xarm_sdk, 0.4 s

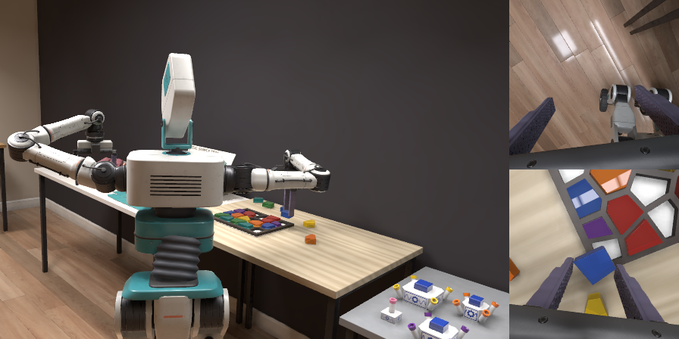R 397 -518 82, 0 0 -100, 100 5 0, 65. L 320 320 227, 0 0 -100, 24 -97 0, 128. Base. Camera -1549 9 656, 97 -18 -19, -17 -98 5
right.set_servo_cartesian([397.1, -517.9, 82.1, 179.9, 0.0, 93.0])
right.set_gripper_position(434)
left.set_servo_cartesian([320.1, 319.6, 226.9, 179.9, -0.2, 14.0])
left.set_gripper_position(850)
base.move(0.0, 0.0, 0.0)

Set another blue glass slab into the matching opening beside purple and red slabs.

right.set_servo_cartesian([416.6, -504.4, 60.2, 179.6, -0.2, 79.4])
right.set_gripper_position(382)
left.set_servo_cartesian([319.7, 319.8, 227.0, 179.9, -0.2, 14.0])
